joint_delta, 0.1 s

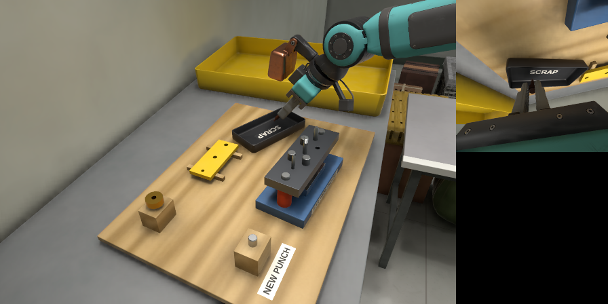R joints 9 3 108 7 35 -12, 790 -95 74, 57 -2 -82, 2 100 0, 13. Camera 511 548 480, 46 -65 -60, -84 -54 -6

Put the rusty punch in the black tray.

R500505515504479495498
